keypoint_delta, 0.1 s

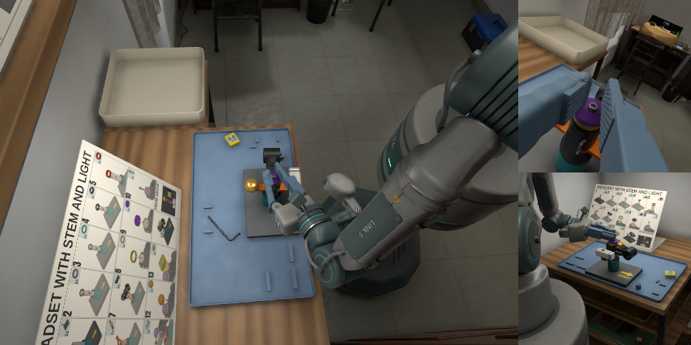R 61 626 347, -42 21 88, 90 -4 43, 15. Camera 801, 3 88 48, 100 -3 0

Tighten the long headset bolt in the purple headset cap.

R506495511484512485481511491
